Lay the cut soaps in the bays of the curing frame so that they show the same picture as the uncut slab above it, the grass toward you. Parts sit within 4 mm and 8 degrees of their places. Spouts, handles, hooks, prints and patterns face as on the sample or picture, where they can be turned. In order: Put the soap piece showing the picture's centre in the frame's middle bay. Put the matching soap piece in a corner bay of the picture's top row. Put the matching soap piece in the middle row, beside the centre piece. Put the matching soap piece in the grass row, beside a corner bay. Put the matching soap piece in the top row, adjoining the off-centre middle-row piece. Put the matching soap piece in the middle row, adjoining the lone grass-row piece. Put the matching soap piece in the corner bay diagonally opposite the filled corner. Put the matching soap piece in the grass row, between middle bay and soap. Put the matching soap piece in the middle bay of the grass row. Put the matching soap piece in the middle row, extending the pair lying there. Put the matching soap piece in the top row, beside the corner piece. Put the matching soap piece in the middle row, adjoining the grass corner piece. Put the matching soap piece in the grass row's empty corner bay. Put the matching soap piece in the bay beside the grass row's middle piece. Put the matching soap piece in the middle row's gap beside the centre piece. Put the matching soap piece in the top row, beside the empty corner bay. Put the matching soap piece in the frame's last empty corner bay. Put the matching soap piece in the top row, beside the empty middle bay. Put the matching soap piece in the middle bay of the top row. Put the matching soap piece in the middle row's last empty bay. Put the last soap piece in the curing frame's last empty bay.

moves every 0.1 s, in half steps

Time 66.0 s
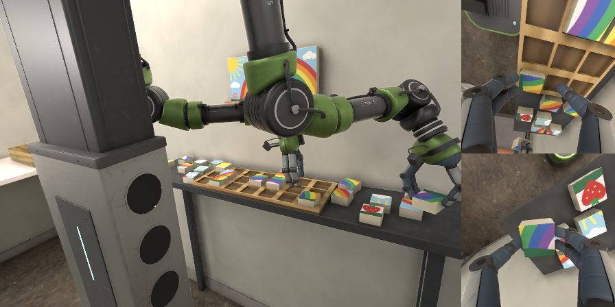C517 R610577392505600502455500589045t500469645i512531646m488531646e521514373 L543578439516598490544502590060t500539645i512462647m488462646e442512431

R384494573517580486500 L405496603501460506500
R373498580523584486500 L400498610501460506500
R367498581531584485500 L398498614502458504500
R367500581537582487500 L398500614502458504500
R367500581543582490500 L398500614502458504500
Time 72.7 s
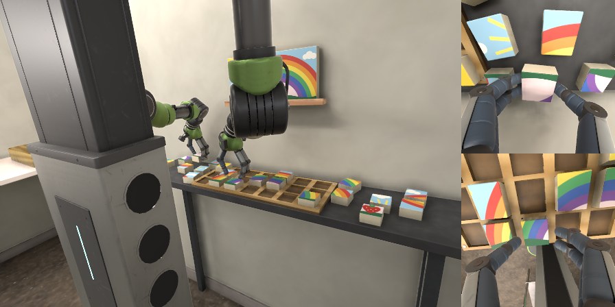C517 R496581468501600501581500441053t500464645i512534646m488534646e512514372 L455582539510599512426500567045t500531645i512469647m488469647e427513444

R575470481505508491500 L537468442500496496500
R598484477507510491500 L549484421501496494500
R618494473509512489500t500500501 L561494402501496494500
R628498472509512489500 L568498391501496494500
R632500470509512489500 L574498385499496494500
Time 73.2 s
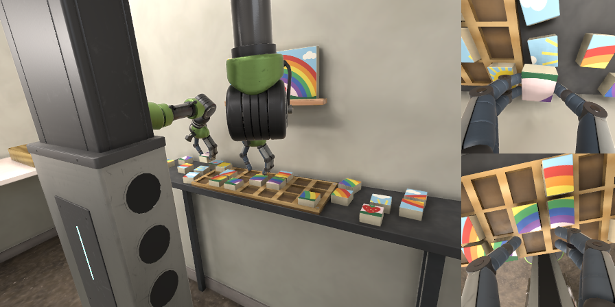C517 R520578463508599506576498435053t500464646i512534646m488534646e511514365 L467580521514598513424502565045t500531645i512469647m488469647e423514434

R634500472509512489500 L574500383499496494500
R634500472509512489500 L574500383499496494500
R634500474509510487500 L574500383499496492500
R634500472511510487500 L574500383499496492500
R634500472511512489500 L576498383499494492500
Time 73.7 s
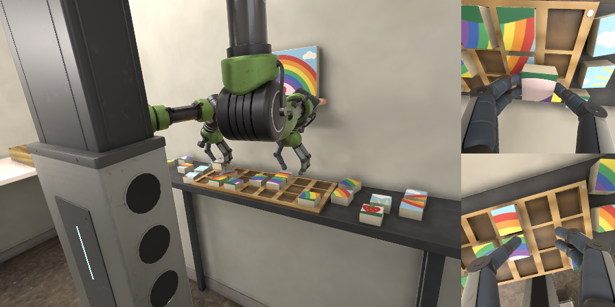C517 R549578458516598513570498429053t500464646i512534646m488534646e509514364 L484580496518597515422505562045t500531645i512469647m488469647e417514429

R634500472511512489500 L574500383499494494500
R636498471509512489500 L576500383499496494500
R632500472509512489500 L574500385497496494500
R628500472509512489500 L574500385497496492500
R612502476509510491500 L567500395497496492500
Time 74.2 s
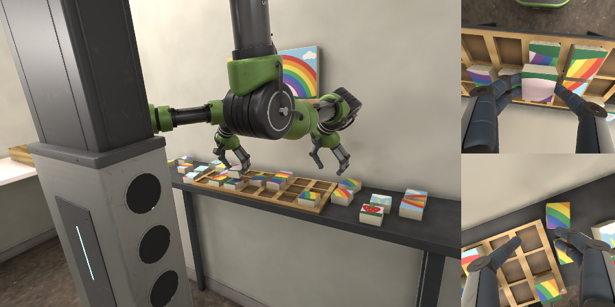C517 R578578452524595519564499423053t500464646i512534646m488534646e512514369 L500580471522596516420508559045t500531645i512469647m488469647e418514431

R594504479509508491500 L560502408499496492500
R567514484507506493500 L544512430
R543524488505506493500 L531520449
R522530494 L515526470498500498500
R508528497 L507524487
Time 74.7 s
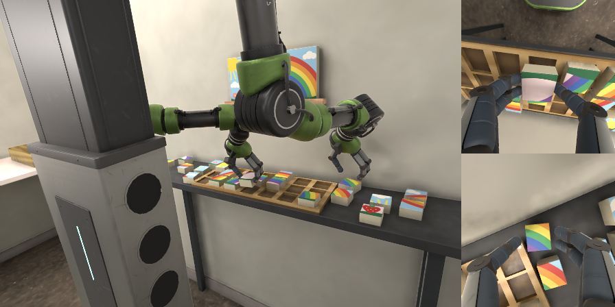C517 R591583449528593522560500420053t500464646i512534646m488534646e517514373 L508583458524596516419511558045t500531645i512469647m488469647e424514432

R500518500 L500516496
hold
L498500500
R498500498
hold
hold
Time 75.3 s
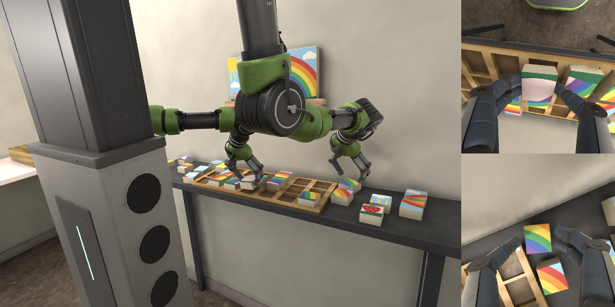C517 R591585449529593522560500420053t500464646i512534646m488534646e518514373 L508585458524596516419511558045t500531645i512469647m488469647e424514432

hold
R496498500
L496500500
R496498500
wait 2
R496514498500498500500i500501500 L496510498500498500500
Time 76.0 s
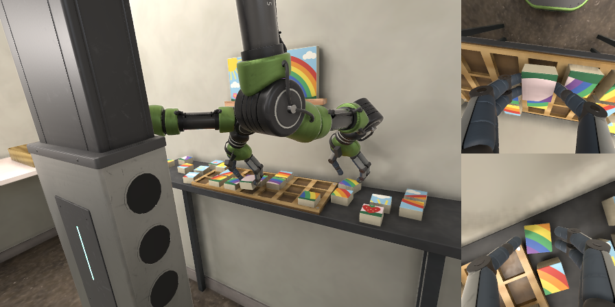C517 R591585450529593522560500420053t500464646i512534646m488534646e517514373 L508585458524596516419511558045t500531645i512469647m488469647e424514432

R494528499 L494522499
R494538499 L490524499
R496534498 L488516499
R498526498 L492510499499500508500
R498518498 L498508498497500516500
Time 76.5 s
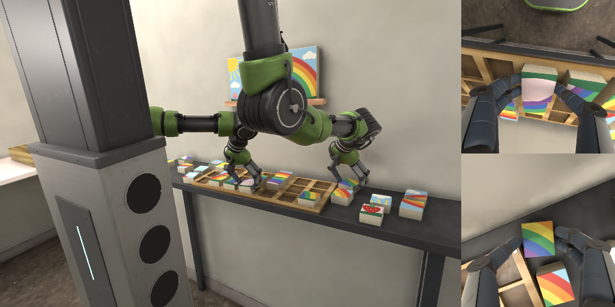C517 R590591449528593522561500421054t500464646i512535646m488534646e519514374 L507589458523596516419511557045t500531645i512469647m488469647e424514432

L504510500496500524500
L506512499496500524500
Rt500499500 L504508500496500518500
hold
hold
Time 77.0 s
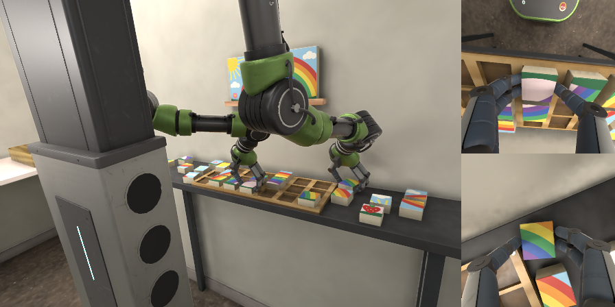C517 R591593449528593522561500421053t500465646i512535646m488534646e519514374 L508591459509599513418500557045t500531645i512469647m488469647e434513433

L498500498
Rt500498500
Rt500504500i500496500m500496500 Lt500491498i500509498m500509498
Rt500505500i500495500m500495500 Lt500497500i500503500m500503500
Lt500501500i500499500m500499500
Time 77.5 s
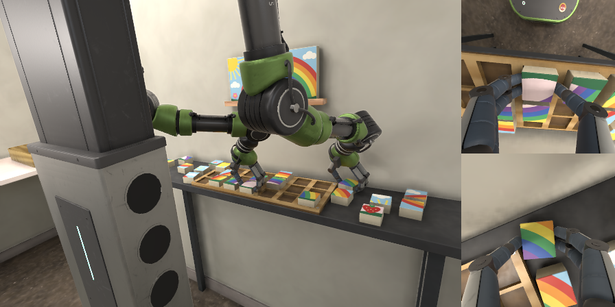C517 R590593449528593522561500421048t500467646i512532646m488532646e519514374 L508591459509599513418500557046t500532645i512469647m488469647e434513433

Rt500499500i500495500m500500501 Lt500502500i500497500m500497500
Rt500505499i500497500m500497500 Lt500503500i500496500m500496500
Rt500510498i500494499m500493499
Rt500515496i500491498m500489497
Li500498500
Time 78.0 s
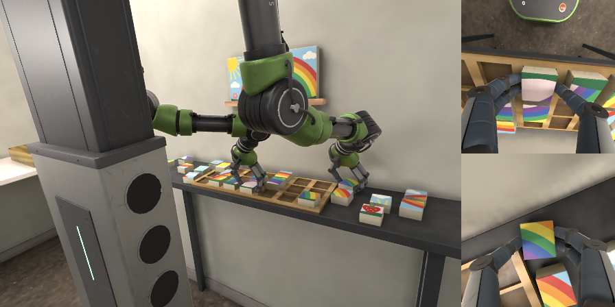C517 R590593449528593522561500421045t500469645i512531647m488531647e519514374 L508591458509599513418500557051t500534645i512467647m488465647e434513433

R498496500t500514497i500489498m500489498 L498498500t500503500i500497500
R498484500m500488498 L498486500
R498468500 L496470500
R498450500 L494450503502500496500t500503500i500500501
R494440499 L491440507503500492500t500501500i500501500
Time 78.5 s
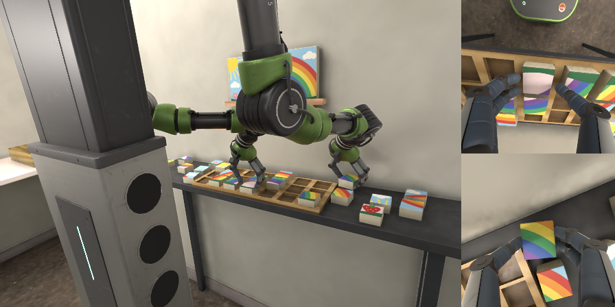C517 R590587450528593522561500421045t500469645i512531647m488531647e518514374 L508585459510599513418501557055t500537645i512464647m488465647e433513433

R486442499500498498500 L480442520505498489500i500501500
R476452500500496498500 L467452535505498489500
R462468501502492496500 L453470555504496496500
R450484503502488496500 L440486570500494502500
R438494502501488494500 L431496583497494506500
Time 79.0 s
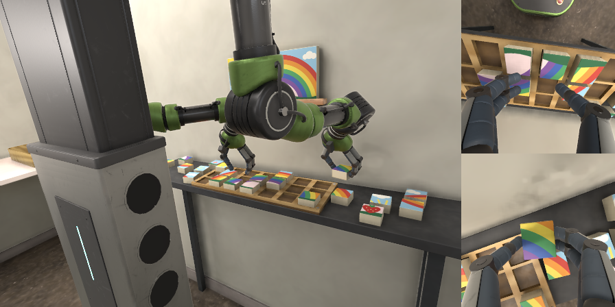C517 R584580450529593524565499424045t500469645i512531647m488531647e513514370 L499577469513598515416503555055t500537645i512465647m488465647e423514432

R434498502501486494500 L426498589495494507500
R428498503499486494500 L424498593497494506500
R426500501499486494500 L422500594497494506500
R426498501499488492500 L422500594497494506500
R428500501501488492500 L422500594497494506500
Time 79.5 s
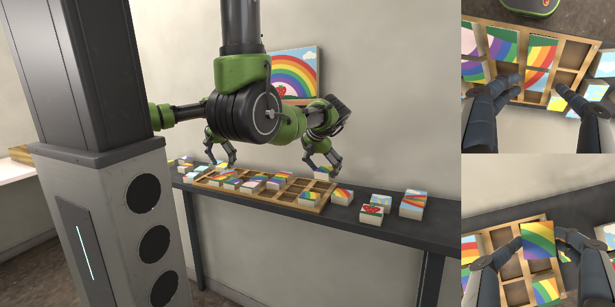C517 R568580450532591526572495431045t500469645i512531647m488531647e505514362 L483577489508599511414502551055t500537645i512465647m488465647e419514431

R428500503501486494500 L422498594498494504500
R428498503501486494500 L422498594500494504500
R428498503501486494500 L422500592500494502500
R430498500499488494500 L426500589500494502500
R436502500499488494500 L435502578500494502500
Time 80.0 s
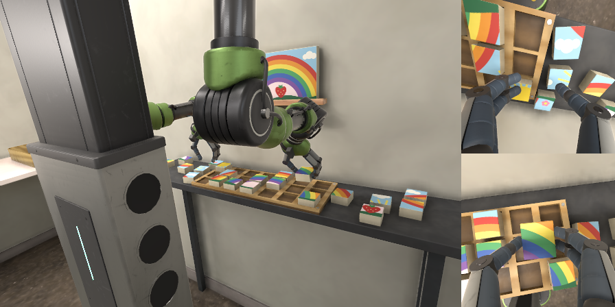C517 R553579451534589530578491438045t500469645i512531647m488531647e501512354 L466577509506599509412501547055t500537645i512465647m488465647e421514431

R446504501499488494500 L448506565500494502500
R458514500501490494500 L462516546
R472520501 L475524530500496502500
R484524499 L487530515
R492522499500498500500 L494528505
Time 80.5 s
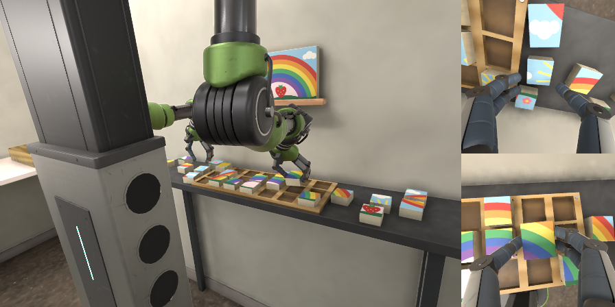C517 R546583452535588532581489442045t500469645i512531647m488531647e502511349 L460582518505599509410500545055t500537645i512465647m488465647e423514435

R496514498 L498520498
hold
hold
hold
R500512498502502500500 L498514498
R498526496 L498530498
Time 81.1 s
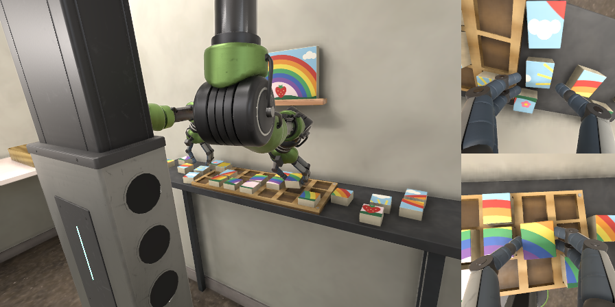C517 R546585452535588532581489442045t500469645i512531647m488531647e502511350 L460584518505599509410500545055t500537645i512465647m488465647e424514435

R493528495 L498538498
R489518495 L500536498
R494510497499500508500 L500526498
R500508498497500516500 L500518498
R506510499496500524500 L500510498
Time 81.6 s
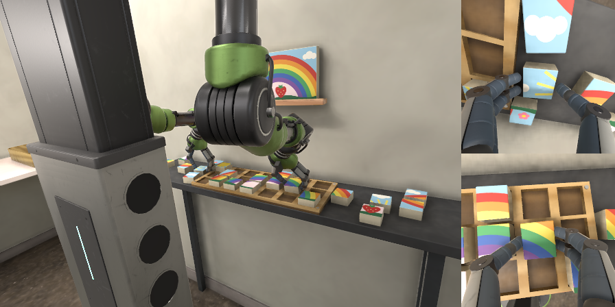C517 R545589451532589532581492442045t500470645i512531647m488532647e502512351 L459592518504599509410500545055t500537645i512465647m488465647e425514437

R508510501496500524500
R506506499496500518500
R504504500
hold
hold
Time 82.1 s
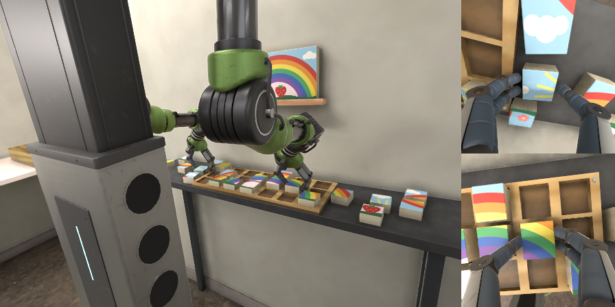C517 R546590452521593529581500442045t500469645i512531647m488531646e503513356 L459592518505599509410500545055t500537645i512465647m488465647e425514437

hold
R500506500502500500500
hold
hold
hold
Rt500507499i500494499m500494499 Lt500495501i500505500m500505500
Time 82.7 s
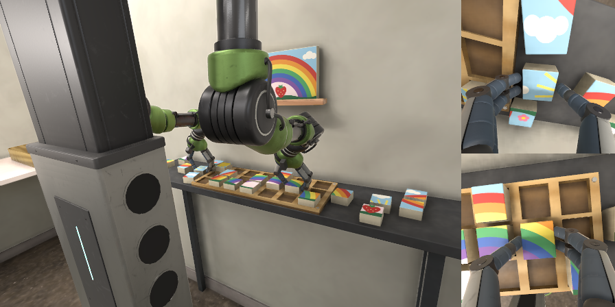C517 R546590452521593529581500441045t500469645i512531647m488531646e503513356 L459592518505599509410500545054t500537645i512465647m488465647e425514437

Rt500501500i500499500m500499500
Rt500499500i500502500m500501500 Lt500495500i500505500m500505500
Rt500498500i500503500m500503501 Lt500499500i500505500m500506500
Rt500498500i500503500m500504501 Lt500496499i500503499m500503499
Lt500491498i500506499m500506499
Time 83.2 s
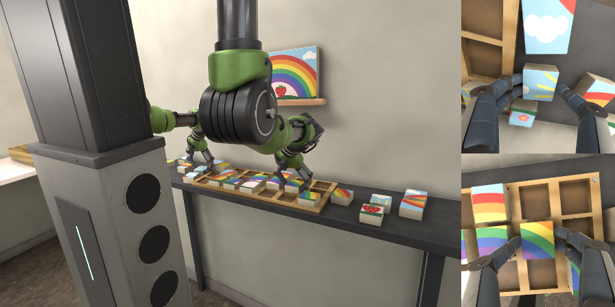C517 R546590452521593529581500442049t500467646i512534647m488531645e503513356 L459592518505599509410500545047t500534646i512470647m488470647e425514437

Rt500498500 Lt500485496i500509498m500509498
Rm500505501 Li500510498
R500496498500500500500t500497500m500506502 L500490498t500486497i500511498m500511498
R500480498 L500478498
R500458496m500506501 L502460498
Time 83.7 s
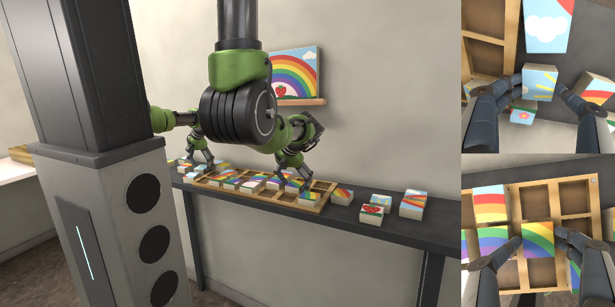C517 R546589452521593529581500442054t500465646i512534647m488536647e503513356 L460590518505599509410500545045t500531645i512469647m488469647e424514436

R504440496500500500500m500500499 L502444496m500511497
R511436489496502502500m500498500 L509440493500502498500
R525444484492502505500m500497500 L521446490
R542460476489504509500 L541462484501506494500
R559478468485504513500 L562478480501508492500
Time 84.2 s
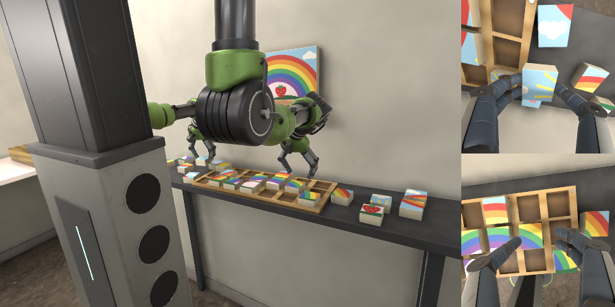C517 R551577448518595525580500440053t500464646i512534647m488535647e502513356 L464580516507599510411502546045t500531645i512470647m488470647e423514435

R575492459481504516500 L580492475501508490500
R582496454479504516500 L594496469501510490500
R586498450479504516500 L599498467503510490500
R586498450477504514500 L603498466503510488500
R578500455479504514500 L597500467503510488500
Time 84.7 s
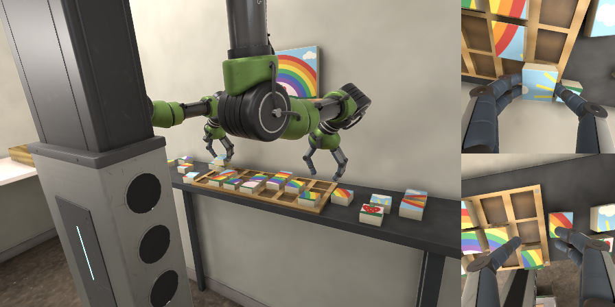C517 R569577438506599510578501438053t500464646i512534647m488534647e510514367 L485579510515598511415507553045t500531645i512470647m488470646e427514437

R567502462481504512500 L586502470503510488500
R551510469485504509500 L568508478503508490500
R534520479489504507500 L549516483501506492500
R519528488492502505500 L529522489
R507530493 L513524493
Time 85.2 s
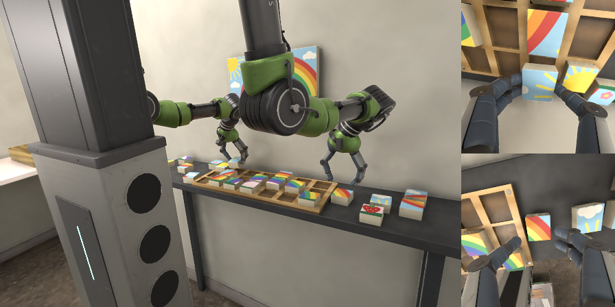C517 R578581433500600500577501436053t500464646i512534647m488534647e519514374 L498582506521597511419511557045t500531645i512470647m488470646e431513439

R502524498 L504518496
L498510498
hold
hold
hold
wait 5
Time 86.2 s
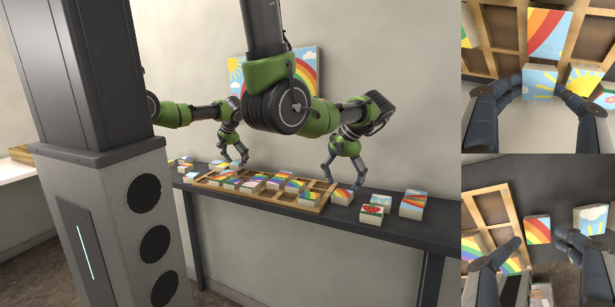C517 R578583433500600500577500436053t500464646i512534647m488534647e520514375 L499584506521597511419511557045t500531645i512470647m488470646e432513440

R498514498t500498500i500503500m500503500 L496512500498500500500
R498528498 L492524501
R498538500m500502500 L488526499496500500500
R498536500 L488516497
R498526500 L492510499499500508500
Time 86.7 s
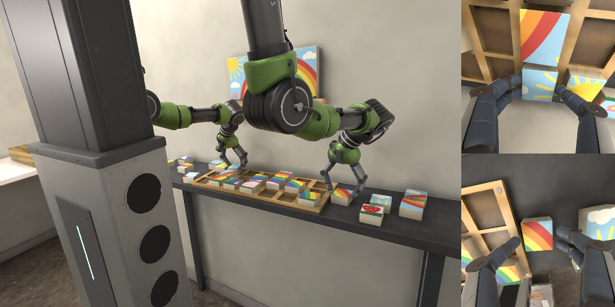C517 R578590433500600500577500436057t500462646i512537647m488537647e521513375 L497588506521597509419512557045t500531645i512469647m488469646e432513440

R498518498 L500508500497500516500
L506512499496500524500
L508512501494500525500t500488498i500513497
L506508499496500518500
L502502500
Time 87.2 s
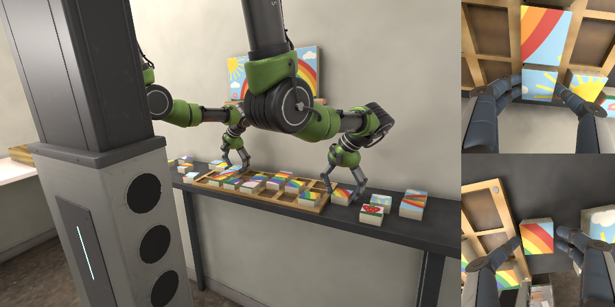C517 R578591433500600500577500436057t500462645i512537647m488537647e522513376 L498590506506600507418501557045t500531645i512469647m488469646e440511445

Rt500499500
hold
hold
R498500500t500505500i500495500m500495500 Lt500493499i500506499m500506499
Lt500500499i500501500m500501500
Ri500495500m500495500 Lt500502500i500498500m500498500
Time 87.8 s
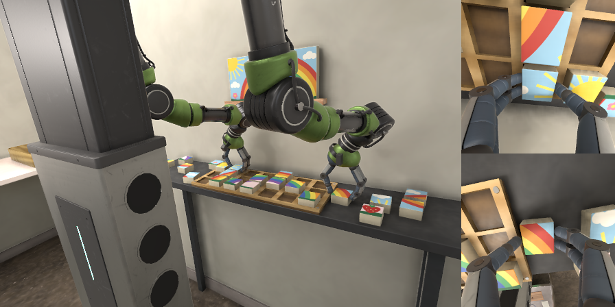C517 R578591433500600500577501436051t500465645i512533647m488533647e522513376 L498590506506600507418501557047t500532645i512469647m488469646e441511445

Rt500505500i500495500m500495500 Lt500503500i500497500m500497500
Rt500505500i500495500m500495500 Lt500503500i500497500m500497500
Rt500505500i500495500m500495500
Rt500503499i500498499m500498499 Lt500504500
Rt500508498i500495498m500495498
Rt500513497i500491498m500491498 Lt500505501
Rt500514497i500490498
R498492498t500514497m500490498 L496492500t500505501
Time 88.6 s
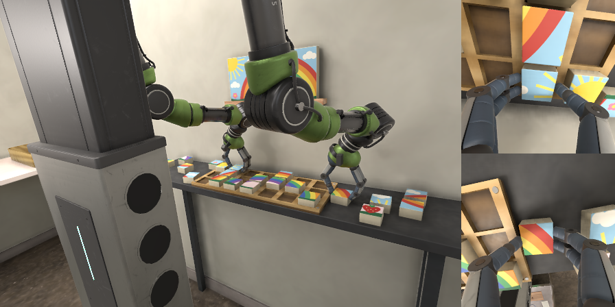C517 R578592433500600500577501436045t500468645i512530646m488530646e522513376 L499590506506600507418501557052t500534645i512466647m488466646e441511445

R498478498i500490498 L496480500
R498460498 L494462503t500505500
R496444500 L490444505502500498500
R490438503502498498500 L483438512504500498500t500502500
R482444506502498496500 L470444523506500495500t500498500i500499500
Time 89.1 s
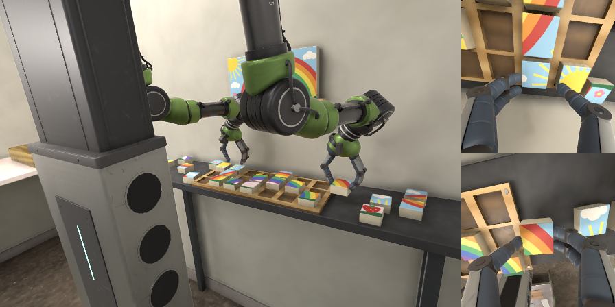C517 R577582433500600501577500436045t500468645i512530646m488530646e520514374 L497581507507599508418501557056t500539646i512466647m488466646e438512444

R471460511501496494500 L454460540506500495500
R459478518501496490500 L437478558508500495500
R448492525501494488500 L422492569
R440496528501492486500 L415498578508502497500t500499500
R440500528503492486500 L416500574
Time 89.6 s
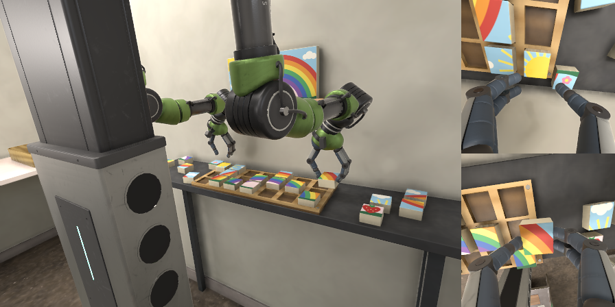C517 R568578438509600501580494440045t500468645i512530646m488530646e513514370 L482577521510599512418501557054t500537646i512465647m488466646e432513442

R446502525503494488500 L426502565
R456508520503494490500 L444510549
R467516513501496492500 L461520536
R481522508 L478528520500500502500
R490524503 L491530509
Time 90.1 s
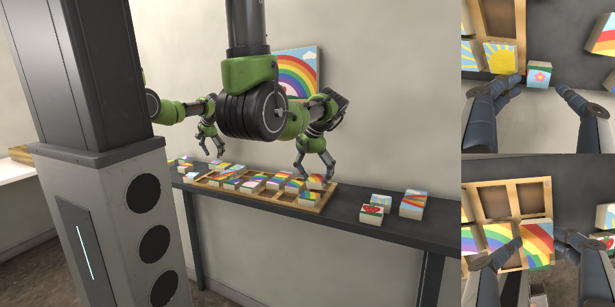C517 R560581442515599503581489442045t500468645i512530646m488530646e509514366 L472581530509599512418501558054t500536646i512465647m488466646e430513444

R496520500 L496524500
L498514498
hold
hold
hold
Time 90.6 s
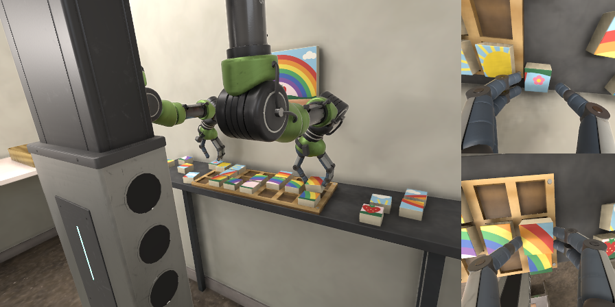C517 R560584442515599503581489442045t500468645i512530646m488530646e509514366 L472584531509599513418500558054t500536646i512465647m488466646e431513445

R498512498 L519500488499502490500
R498522498 L538500476496504480500
R494524499 L553502469493506472500
R492516497 L555500467493506470500
R494510497499498508500 L557500469493506469500
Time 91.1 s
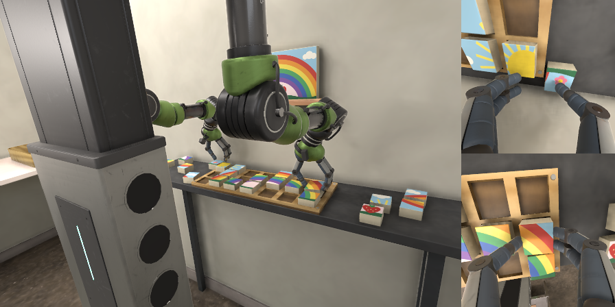C517 R559588442515599503581489442045t500468645i512530646m488530646e509514366 L481584526525597509421515560054t500536646i512465647m488466646e430513443

R502508498497500516500 L553504469493504470500
R508510501496500524500 L538518476496504480500
R510512501494500525500 L519532488497502490500
R508508501496500518500 L504530496
L498518500
